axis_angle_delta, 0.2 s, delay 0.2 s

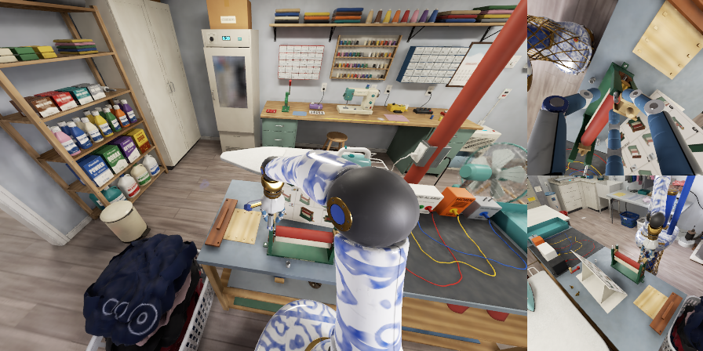R 443 190 1059, 0 -1 -100, 100 -1 0, 35, tips 0 -33 147, 20 10 152, -19 9 151. Base. Camera 25 163 1625, 77 11 -63, 14 -99 0

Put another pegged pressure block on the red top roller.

position: 0.0 0.1 -0.6; rotation: 0.91 -0.27 0.32 0.3; gripper: 2.0; thumb: 0.0 0.0 0.0; index: -0.8 -0.1 -0.2; middle: 0.8 -0.1 -0.2
base: 0.0 0.0 0.0
